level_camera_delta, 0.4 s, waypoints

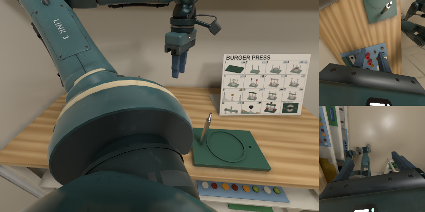R 350 219 -269, 0 100 0, 30 0 -95, 110. L 64 196 421, 1 100 -1, -55 0 -84, 36. Base. Head 72 39. Camera 482, 0 64 77, 100 0 0

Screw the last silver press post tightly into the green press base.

R500500500 L478505522500436500500
